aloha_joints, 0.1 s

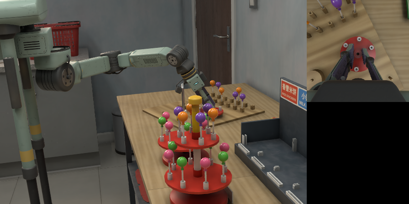R joints -56 87 83 109 113 77 131, 822 5 58, 50 -4 -87, -9 -100 0, 22. Torso joints 618. Base. Camera 358 -1520 544, 14 95 -28, 98 -17 -6
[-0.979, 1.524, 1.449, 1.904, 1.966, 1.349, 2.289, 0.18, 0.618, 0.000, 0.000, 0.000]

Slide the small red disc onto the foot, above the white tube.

[-0.978, 1.529, 1.444, 1.904, 1.960, 1.352, 2.289, 0.00, 0.618, 0.000, 0.000, 0.000]
